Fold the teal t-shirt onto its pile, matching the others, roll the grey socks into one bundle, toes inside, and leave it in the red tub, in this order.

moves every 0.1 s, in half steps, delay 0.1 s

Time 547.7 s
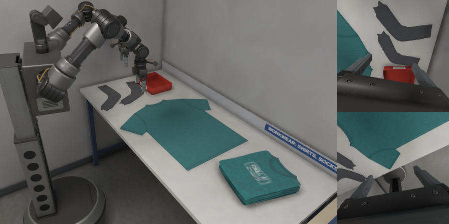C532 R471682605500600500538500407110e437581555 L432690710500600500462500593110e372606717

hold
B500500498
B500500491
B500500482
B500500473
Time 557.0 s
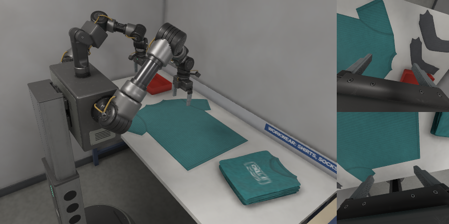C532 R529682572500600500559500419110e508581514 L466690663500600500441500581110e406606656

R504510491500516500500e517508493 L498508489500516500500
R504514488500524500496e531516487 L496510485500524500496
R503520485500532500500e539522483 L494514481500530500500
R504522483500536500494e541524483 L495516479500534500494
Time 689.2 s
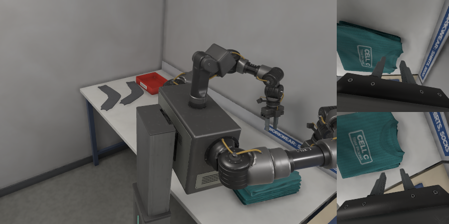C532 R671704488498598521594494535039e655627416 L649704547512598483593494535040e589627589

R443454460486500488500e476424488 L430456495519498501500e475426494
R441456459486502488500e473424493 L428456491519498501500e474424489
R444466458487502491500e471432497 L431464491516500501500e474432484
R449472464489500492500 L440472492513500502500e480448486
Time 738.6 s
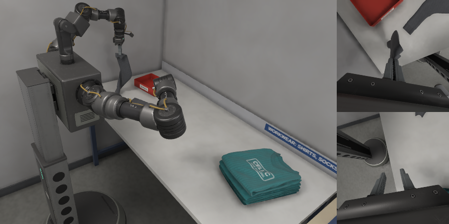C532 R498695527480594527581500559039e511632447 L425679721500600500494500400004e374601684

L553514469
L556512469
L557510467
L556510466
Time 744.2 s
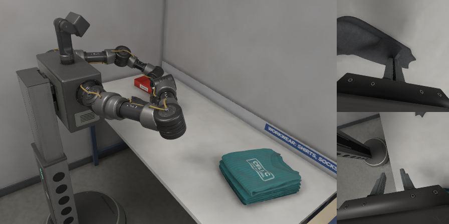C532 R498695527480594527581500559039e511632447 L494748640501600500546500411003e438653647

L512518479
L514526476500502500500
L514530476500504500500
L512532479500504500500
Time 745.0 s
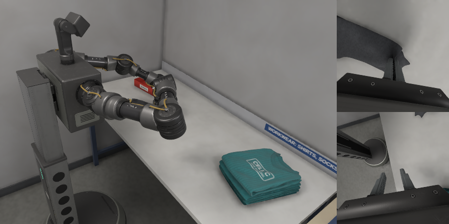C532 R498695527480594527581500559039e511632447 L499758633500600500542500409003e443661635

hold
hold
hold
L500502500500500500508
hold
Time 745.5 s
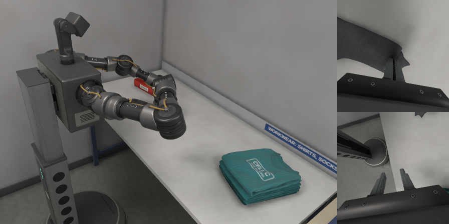C532 R498695527480594527581500559039e511632447 L499758632500600500541500409003e443662634

L500500497500500500510
L503500495500500500505
L503500495500500500504
L503500492
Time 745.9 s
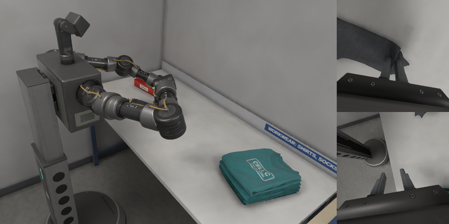C532 R498695527480594527581500559039e511632447 L499758632500600500541500409011e443662633

L503500492500500500518
L503500492
L501498491500504500509
L501494491500508500500
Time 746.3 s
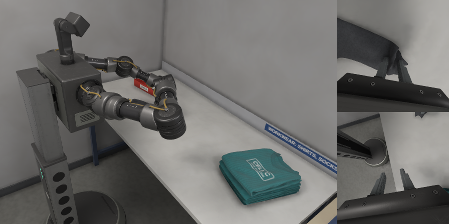C532 R498695527480594527581500559039e511632447 L500758630500600500541500409033e444663631

L501492491500510500509
L500492490500510500500
L500494490500510500509
L501494491500510500500
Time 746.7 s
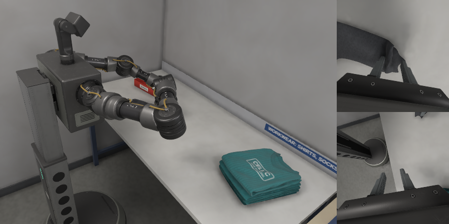C532 R498695527480594527581500559039e511632447 L500757628500600500534500406051e444661631

L503496492500508500507
L503498492500506500500
L502500494500504500500
L501500496
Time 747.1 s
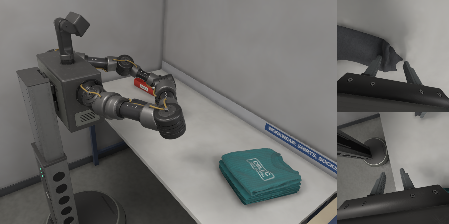C532 R498695527480594527581500559039e511632447 L501756626500600500529500404060e444660630

L500500497500502500500
hold
hold
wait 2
Le498518496
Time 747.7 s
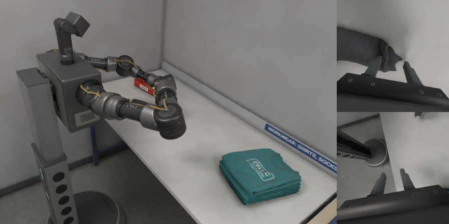C532 R498695527480594527581500559039e511632447 L501756626500600500528500404060e445660629

Le495528494
L499500502e494528491
Le496524488
L500500500500500500500e498522486
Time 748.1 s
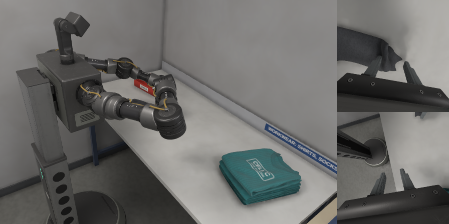C532 R498695527480594527581500559039e511632447 L501756626500600500528500404060e444664628

Le498518486
Le498514486
Le498512486
hold
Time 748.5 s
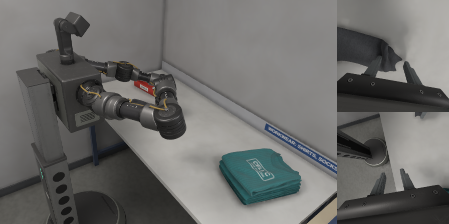C532 R498695527480594527581500559039e511632447 L501756626500600500528500404060e444668625

Le497510493
L500500500
Le494512508
hold
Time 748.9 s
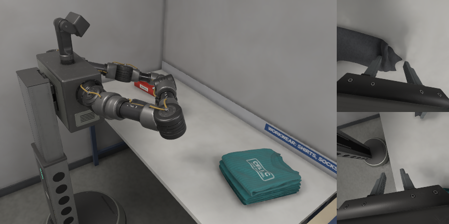C532 R498695527480594527581500559039e511632447 L501756626500600500528500404060e444670624

Le492516519
L500500500
Le487524518
Le486528517
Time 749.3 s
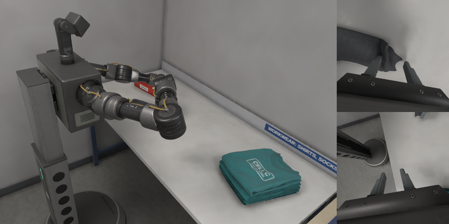C532 R498695527480594527581500559039e511632447 L501756626500600500528500404060e442673627

Le485532514
Le486532510
Le485536504
Le484538501
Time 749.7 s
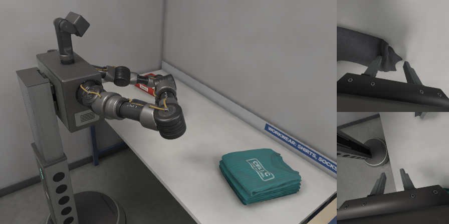C532 R498695527480594527581500559039e511632447 L501756626500600500528500404060e440679629

Le485538497
Le489530495
L500504500503500500500
L503506500504500501500
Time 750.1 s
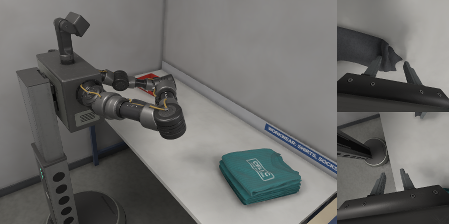C532 R498695527480594527581500559039e511632447 L501756626500600500528500404060e437686629

L503510500506500502500
L502510501506500502500
L500512500506500502500
L503510500506500502500
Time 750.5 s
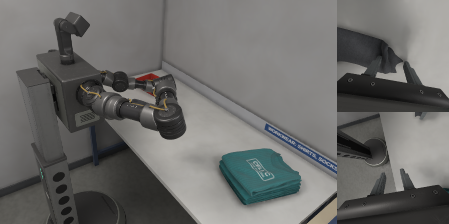C532 R498695527480594527581500559039e511632447 L501758626499600504528504404060e437687628

L503508500504500501500
L500504500503500500500
L499504502500500500503
L499504502500500500503
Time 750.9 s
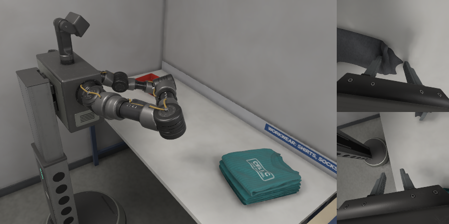C532 R498695527480594527581500559039e511632447 L502759626498600507528507404060e437687627

L499504502500500500503
hold
hold
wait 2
L498504503503500502492
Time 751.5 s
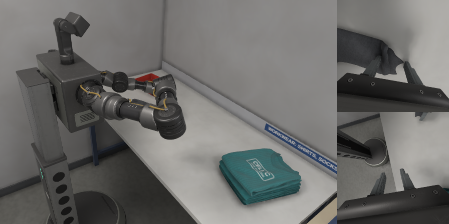C532 R498695527480594527581500559039e511632447 L502759626498600506528507404063e437687627

L495504507506500502485
L496504509506500502500
L495504511505500503478
L495504514505500503500
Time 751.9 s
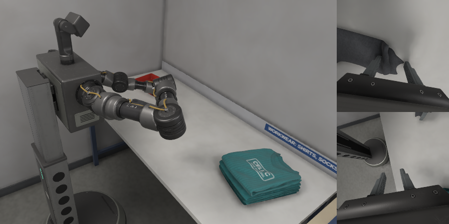C532 R498695527480594527581500559039e511632447 L501759627498600509528509404063e437687627

L494506513506500502471
L495504511506500502500
L496504509506500502489
L496504509506500502500
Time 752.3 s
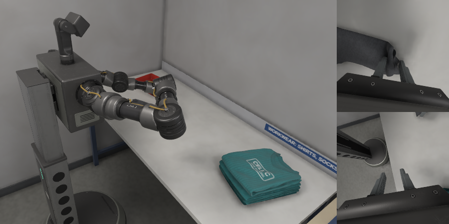C532 R498695527480594527581500559039e511632447 L501759629497599512527513405028e437687627

L495502511503500502493
L495502511
L498502510502500501493
L497500508
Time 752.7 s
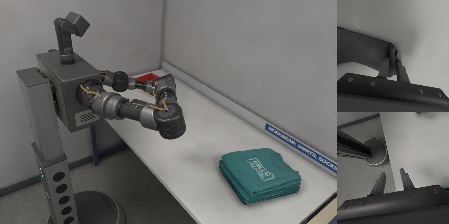C532 R498695527480594527581500559039e511632447 L500759631496599514527515405014e437686627

L497500508500500500493
L497500508
hold
hold
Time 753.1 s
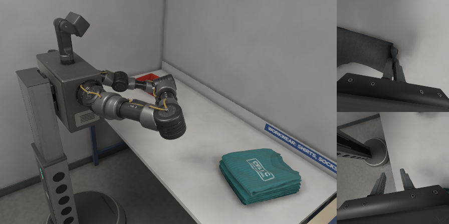C532 R498695527480594527581500559039e511632447 L500759632496599515527515405006e437686628

hold
hold
hold
L499502502
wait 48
L499498502498500499500
L499496502494500498500
L499492504486498495500
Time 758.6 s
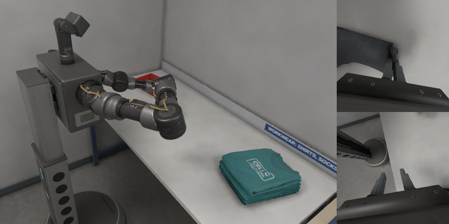C532 R498695527480594527581500559039e511632447 L500759632496599514527514405006e437687628

L498486506481500492500
L499482509475500490500
L497484508472500491500
L496486512471500489490
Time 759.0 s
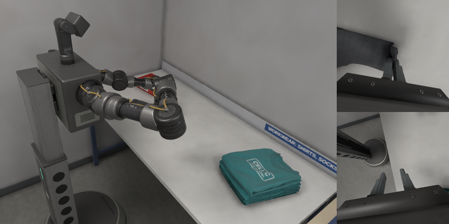C532 R498695527480594527581500559039e511632447 L499756634502600499528499404006e435687633

L496488509471500489500
L496490512471500489500
L496490512471500489500
L495492514469502488500
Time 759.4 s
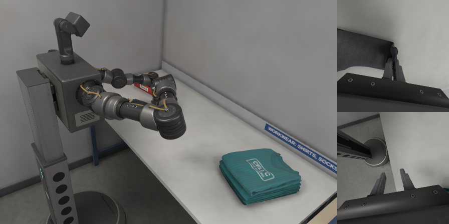C532 R498695527480594527581500559039e511632447 L499754636509597479527477406005e432687640

L495494514469502488500
L495496514469500488500
L496498517469500488500
L496502517471500489500e489480534
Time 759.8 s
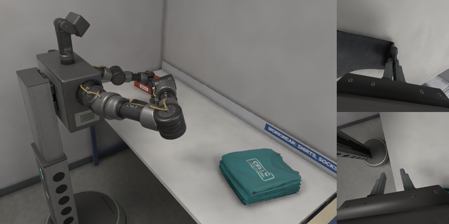C532 R498695527480594527581500559039e511632447 L498753639517589458523455414005e429686648

L495502518471498489500e486482534
L496504517472498488500e477498533
L496506517472500488500e470522525
L496510512474500489500e471538514
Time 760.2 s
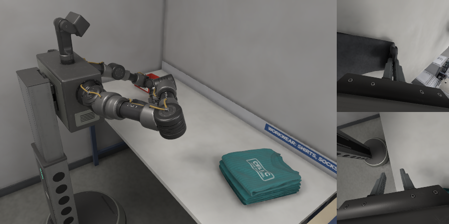C532 R498695527480594527581500559039e511632447 L497753642524577441519437425005e426682655

L496512509477500491500e476540503
L499508509485500494500e486530495
L499506504491500496500e493522493
L499504502
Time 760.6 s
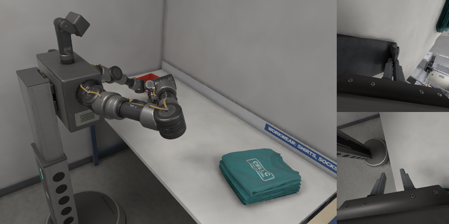C532 R498695527480594527581500559039e511632447 L496755644527566430515425435005e421689656

hold
hold
hold
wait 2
L501498498497502500507
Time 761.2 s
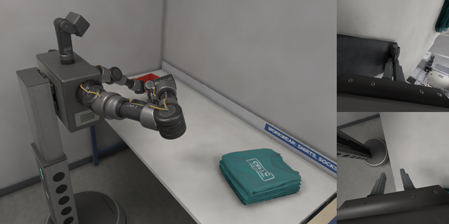C532 R498695527480594527581500559039e511632447 L496756644528566430515425436005e420690656

L500498497497502500510e501508491
L501498496500500500505e502514487
L502498494500500500503e500512486
L501494496500500500500e502508490
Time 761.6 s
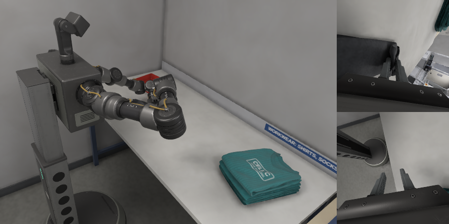C532 R498695527480594527581500559039e511632447 L496755644527565429515424436015e421692654

L498492499500500500512e501508491
L494490515504500501500e500508493
L491484530509500501507e500504493
L490478539512498504500e500498500
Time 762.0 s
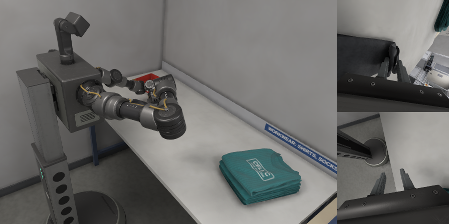C532 R498695527480594527581500559039e511632447 L496754644527566430515425435022e421693652

L488472538515498503507e501492506
L491468530515498503500e504490505
L493464520512498504507e509486501
L496460509512498504500
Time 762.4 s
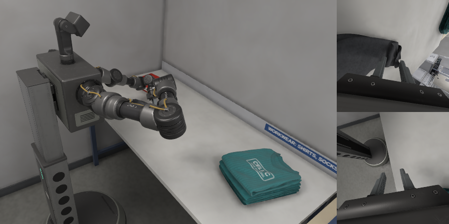C532 R498695527480594527581500559039e511632447 L494748652527573438518433428036e421692653

L498456506512500504505
L499458504510502502500
L500462503506502502500e519484487
L499470502503500502500e525496468
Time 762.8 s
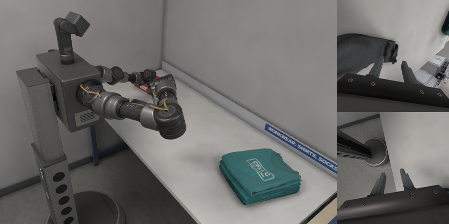C532 R498695527480594527581500559039e511632447 L494740654525579444519440423048e424688653

L500482497e521500466
Le511500481
L498498499502502501503
hold
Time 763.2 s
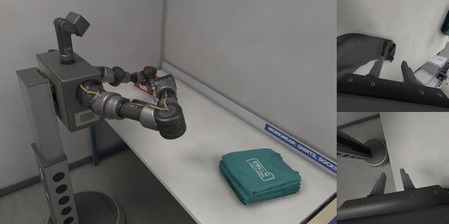C532 R498695527480594527581500559039e511632447 L494735654525580446520441422048e428688648

L499500502500500500500
L500500500
hold
hold
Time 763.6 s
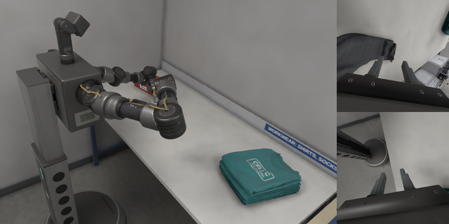C532 R498695527480594527581500559039e511632447 L493736654524580446520441422051e428688647

hold
L502498501
L503494502503498500500
L508490503
L513486506506496499500e503492502
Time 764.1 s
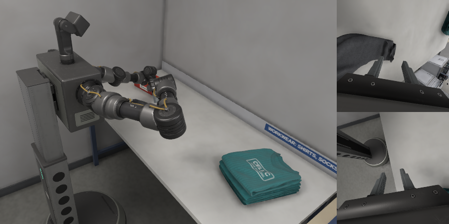C532 R498695527480594527581500559039e511632447 L494735654525581447520442421051e428687647

L516482509507496500500e504488505
L520478509508494499500e504486505
L525476510508492499500e505486503
L526472511510492497500e508484503
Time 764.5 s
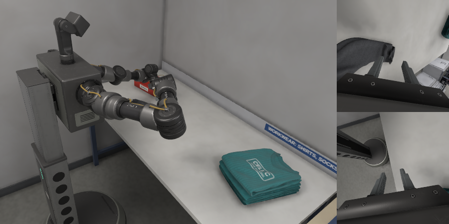C532 R498695527480594527581500559039e511632447 L497732656527583451523445419051e429685648

L529468511512492496500e508480503
L533462509512492496500e508476503
L537460506513490495500e509474504
L538458505515490493500e510478500
